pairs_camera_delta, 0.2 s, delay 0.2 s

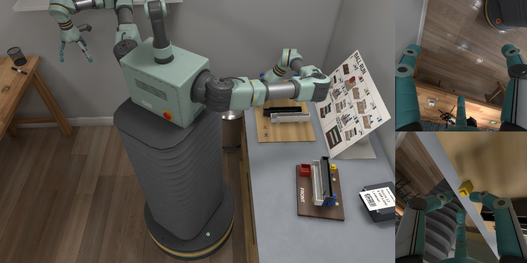R 310 -180 1544, -39 60 69, 49 78 -40, 36, tips 0 -26 146, 22 13 146, -23 13 147. L -578 -376 1530, 7 64 76, 81 41 -42, 142, tips 0 82 147, 71 -41 147, -71 -41 147. Base. Camera 1170, -7 -64 -77

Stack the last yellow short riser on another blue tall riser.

R: position x=+3 y=+27 z=+33 grip=+1 thumb thumb_x=+0 thumb_y=+0 thumb_z=+0 index index_x=+0 index_y=+0 index_z=+0 middle middle_x=+0 middle_y=+0 middle_z=+0 | L: position x=+0 y=+0 z=+0 rotation rx=+0.1 ry=+0.0 rz=+0.0
